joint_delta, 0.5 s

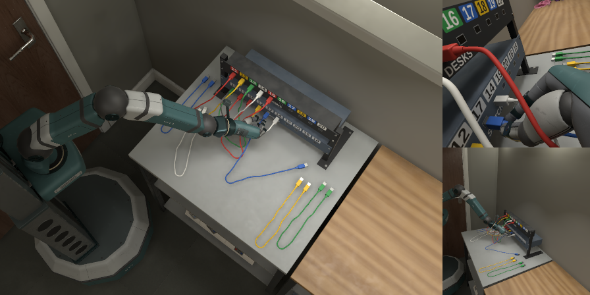R joints 33 50 88 -20 73, 715 -380 899, 83 15 -53, 12 -99 -8, 0, tips 15 36 125, 16 54 126, 7 43 74. Torso joints 573. Base. Camera 111 -866 2480, 25 29 -92, 75 -67 -1

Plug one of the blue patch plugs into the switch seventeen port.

R499502497501500500t503523491i505475489m500500495
